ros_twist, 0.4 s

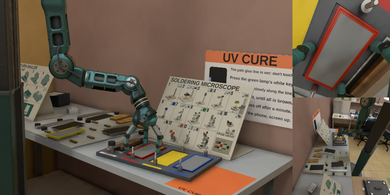R 407 -58 31, 0 0 -100, -74 67 0, 113, tips 0 -63 152, 58 33 152, -56 32 153. Base. Camera 237 -1385 467, 13 98 -18, 99 -13 2

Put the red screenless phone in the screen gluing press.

twist: {linear: {x: 0.003, y: -0.009, z: 0.000}, angular: {x: 0.00, y: 0.02, z: 0.00}}
gripper: {position: 0.110}
thumb: {thumb_x: 0.000, thumb_y: 0.000, thumb_z: 0.000}
index: {index_x: -0.008, index_y: -0.005, index_z: 0.000}
middle: {middle_x: 0.000, middle_y: 0.000, middle_z: 0.000}
cmd_vel: {linear: {x: 0.000, y: 0.000}, angular: {z: 0.000}}
